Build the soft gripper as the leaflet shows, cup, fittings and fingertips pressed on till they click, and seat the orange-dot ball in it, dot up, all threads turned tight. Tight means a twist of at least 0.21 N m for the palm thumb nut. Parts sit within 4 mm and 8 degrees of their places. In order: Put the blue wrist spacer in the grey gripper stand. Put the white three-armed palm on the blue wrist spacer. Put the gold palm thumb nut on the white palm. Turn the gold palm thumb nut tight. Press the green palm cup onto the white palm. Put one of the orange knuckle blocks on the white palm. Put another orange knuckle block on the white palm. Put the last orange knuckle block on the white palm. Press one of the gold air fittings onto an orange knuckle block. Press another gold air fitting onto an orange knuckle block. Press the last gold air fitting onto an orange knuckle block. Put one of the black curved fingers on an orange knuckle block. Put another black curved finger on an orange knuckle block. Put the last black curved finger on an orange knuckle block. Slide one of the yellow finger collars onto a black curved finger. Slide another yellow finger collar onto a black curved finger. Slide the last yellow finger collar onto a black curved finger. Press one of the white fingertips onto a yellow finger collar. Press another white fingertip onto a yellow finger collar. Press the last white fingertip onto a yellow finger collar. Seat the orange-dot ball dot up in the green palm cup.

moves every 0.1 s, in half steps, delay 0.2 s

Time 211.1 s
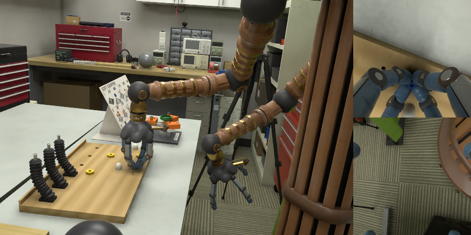C516 R572670568542585530434552446195t500390679i609500679m500609679r391500679e627570593 L470629530500600500589500454008t500514678i514500678m501486678r486500679e566545569

L502486499e496490507
L502484499i482499489
L502480499
L505470503500504500500
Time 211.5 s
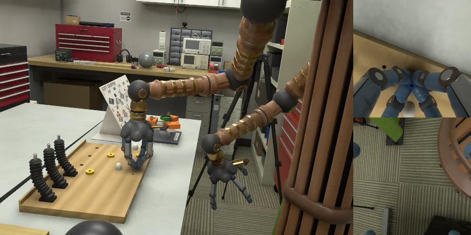C516 R572670568542585530434552446195t500390679i609500679m500609679r391500679e627570593 L470628530500600500589500454008t500513678i514500678m501486678r487500679e566544570

L507460510500508500500
L512456526500514500500
L519456544499518498500
L526456561500522500500
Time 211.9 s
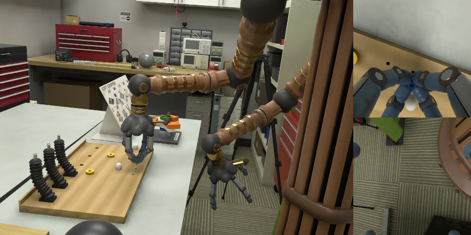C516 R572670568542585530434552446195t500390679i609500679m500609679r391500679e627570593 L471621531499600500588501452008t500513678i514500678m501486678r487500679e567542571

L531458572500524500500e549476511
L535460584500526500500e553472510
L537464591500528500500e553474503
L539468593500528500500e550478500
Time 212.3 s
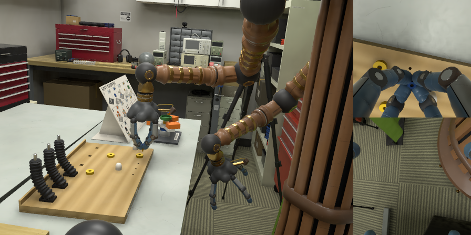C516 R572670568542585530434552446195t500390679i609500679m500609679r391500679e627570593 L476612544500600500578500438008t500513678i514500678m501486678r487500679e576538573

L539468593500528500500t500489494r519501488e546478501
L537468591500530500500
L537468593499530498500
L539468593501528498500
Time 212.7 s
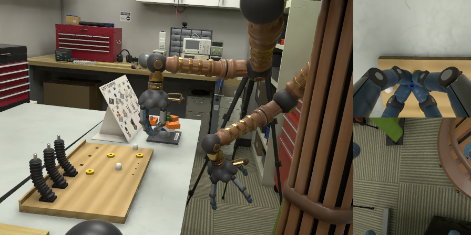C516 R572670568542585530434552446195t500390679i609500679m500609679r391500679e627570593 L484605565499600500563500423008t500513678i514500678m501486678r487500679e588533573

L539468593502528499500e528476502
L537470591502528499500e522476504
L537468593502528499500e516478506
L537468593502528499500e512478507
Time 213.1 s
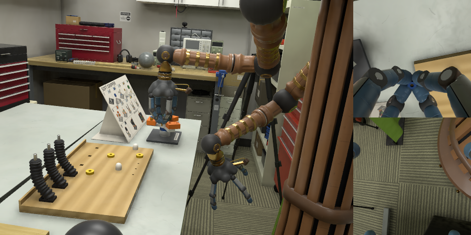C516 R572670568542585530434552446195t500390679i609500679m500609679r391500679e627570593 L492598586500600499544499410008t500514678i514500678m501486678r487500678e596528573

L539472593502528499500e509478508
L538476589500528500500e504480507
L535482586502526499500e500486506
L531492579502524499500e496488507
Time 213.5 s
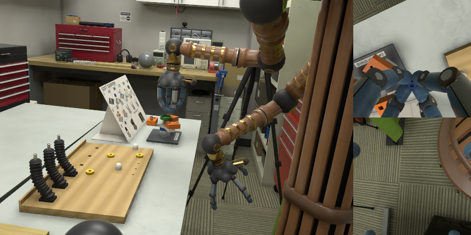C516 R572670568542585530434552446195t500390679i609500679m500609679r391500679e627570593 L501591607500600500524500403008t500514678i514500678m501486678r487500678e599523574

L526508561502520499500e493498504
L517524539502516501500e492506500
L507534519502510501500
L504530505502504499500i482498489r519502488
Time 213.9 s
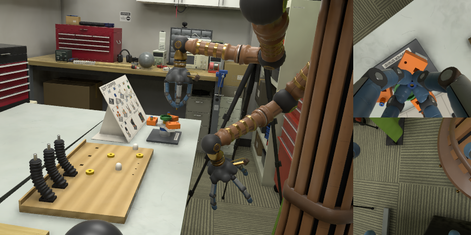C516 R573670568542586530434552446195t500390679i609500679m500609679r391500679e627570593 L507589623500600499507499400008t500514678i514500678m501486678r487500678e599521575

L500522500
L499510498
hold
hold
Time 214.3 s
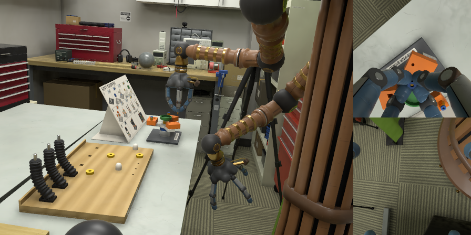C516 R573670568542585530434552446195t500390679i609500679m500609679r391500679e627570593 L509597628500600499501499400008t500514678i514500678m501486678r487500678e598524574

L501500498
L501504498
L499508498
L499508498
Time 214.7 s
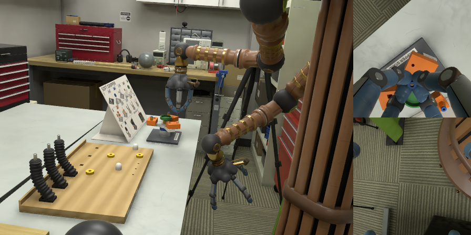C516 R573670568542585530434552446195t500390679i609500679m500609679r391500679e627570593 L509597628500600500501500400008t500514678i514500678m500486678r487500678e598524574

L501508496
L501510496
L501510496
L499508498
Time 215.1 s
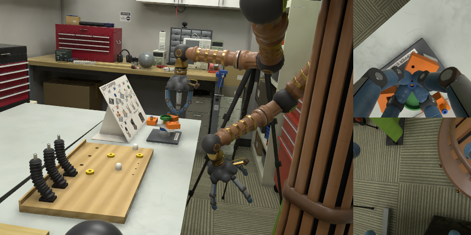C516 R573670568542585530434552446195t500390679i609500679m500609679r391500679e627570593 L509599628500600500501500400008t500514678i514500678m500486678r487500678e598525573

L499508498
L499508498
L501508498
L501508496
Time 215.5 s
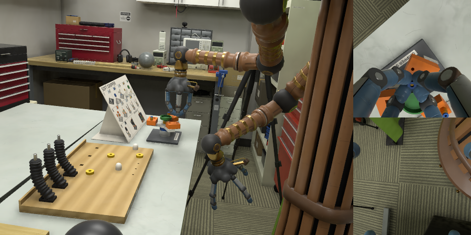C516 R573670568542585530434552446195t500390679i609500679m500609679r391500679e627570593 L509602627500600500501500400008t500514678i514500678m500486678r487500678e598526573

L501510496
L499510498
L499508498
L501508498
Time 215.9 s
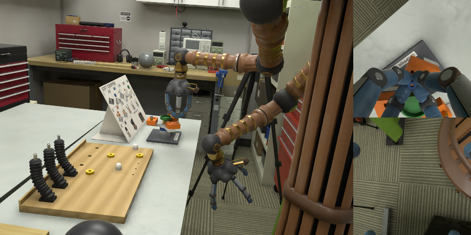C516 R573670568542585530434552446195t500390679i609500679m500609679r391500679e627570593 L509604627500600500501500400008t500514678i514500678m500486678r487500678e598528572

L501508498
L501508498
L499508498e495498504
L499508498
